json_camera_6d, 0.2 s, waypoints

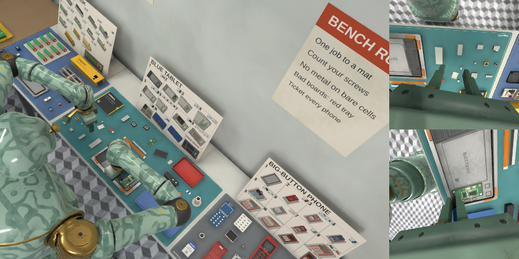R -297 191 1273, -16 53 83, 71 -53 47, 11. L -456 -18 1359, -15 53 84, -59 -73 35, 43. Base. Camera 1282, 15 -53 -84
{"right": {"position": [-0.297, 0.191, 1.273], "rotation": [-0.688, -0.665, 0.292, 0.708, -0.528, 0.468], "gripper": 0.011}, "left": {"position": [-0.456, -0.018, 1.359], "rotation": [-0.796, 0.436, -0.421, -0.586, -0.729, 0.353], "gripper": 0.043}, "base": [0.000, 0.000, 0.000]}

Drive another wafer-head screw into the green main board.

{"right": {"position": [-0.298, 0.192, 1.275], "rotation": [0.157, -0.822, 0.548, 0.975, 0.216, 0.044], "gripper": 0.000}, "left": {"position": [-0.456, -0.019, 1.360], "rotation": [-0.796, 0.435, -0.422, -0.586, -0.729, 0.354], "gripper": 0.043}, "base": [0.000, 0.000, 0.000]}
